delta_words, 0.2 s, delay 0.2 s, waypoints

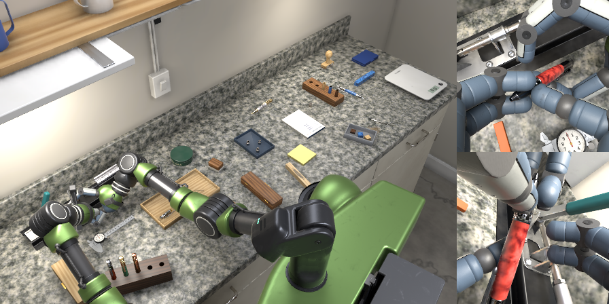R -488 1144 912, -90 11 -43, -33 -81 49, 22, tips 0 -20 130, 12 19 131, -12 19 131. L -467 1126 891, -31 74 60, 94 15 30, 0, tips 0 7 128, 12 -6 129, -12 -7 130. Base. Camera 1206, 0 70 72, 100 1 0

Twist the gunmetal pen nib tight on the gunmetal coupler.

R right 1 down 5 near 1 tipnear 1 cw 4 tipright 5 open 1t500500500i500500500m500500500 L right 0 tipaway 0 open 1t500500500i500501500m500501500 B500500500
